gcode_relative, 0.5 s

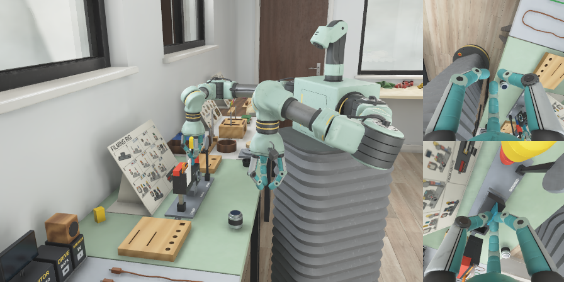R 488 -251 168, 2 -2 -100, -86 52 -3, 0, tips 0 -10 147, 6 4 146, -5 4 146. L 424 280 254, 1 0 -100, 97 24 0, 18, tips 0 17 146, 15 -8 146, -15 -8 146. Base. Camera 842 1113 670, -29 -91 -30, -95 31 -2

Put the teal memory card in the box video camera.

T1 G91 G1 X-0.2 Y-0.4 Z-5.1 A0.0 B0.0 C0.0 S0.6
T2 G91 G1 X0.0 Y0.0 Z0.0 A0.0 B0.0 C0.0 S17.5
